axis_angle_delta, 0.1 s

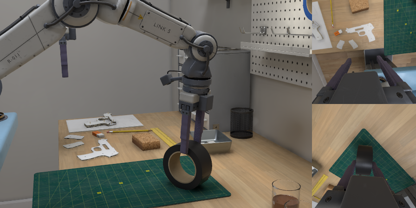R 803 -127 112, -6 10 -99, -77 -64 -1, 48. L 518 254 266, 0 0 -100, 0 -100 0, 80. Camera 504 -1028 409, 23 95 -20, 97 -24 -2

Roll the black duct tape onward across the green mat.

right position: -0.7 0.4 -0.6; rotation: -0.21 -0.16 0.97 16.6; gripper: 4.5
left position: 0.0 0.0 0.0
